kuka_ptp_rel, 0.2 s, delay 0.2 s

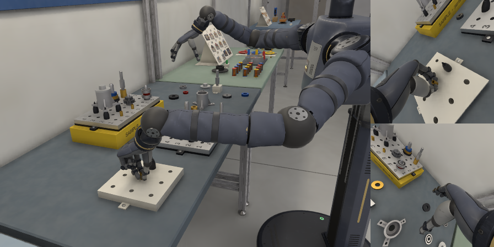R joints 75 52 -52 97 61 -87 34, 611 -300 221, 0 0 -100, 100 0 0, 96, tips 15 -12 123, 21 106 124, 4 106 125, -13 107 122, -28 104 102. L joints 61 50 -50 59 88 -64 -38, 658 403 38, 0 -1 -100, -81 58 0, 4, tips 15 -36 124, 24 -57 125, 7 -53 125, -10 -41 61, -21 -40 55. Torso joints 678. Base. Camera 425 1098 504, 13 -91 -40, -99 -12 -4

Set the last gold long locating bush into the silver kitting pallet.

L: PTP_REL {A1 0.74, A2 1.89, A3 0.17, A4 4.63, A5 -0.58, A6 -2.12, A7 2.74}
L: GRIP(0.0)
L: SET_ring({ring_x 0.1, ring_y -1.0, ring_z -1.1})
